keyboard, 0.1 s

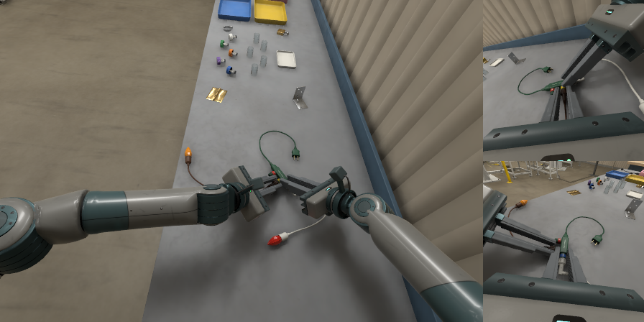R 187 602 382, -47 59 65, 83 5 55, 19. L 147 602 373, 66 52 55, 52 22 -83, 17. Camera 626, 7 80 59, 100 -8 0

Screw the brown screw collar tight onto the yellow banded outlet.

R> x19 L> x6
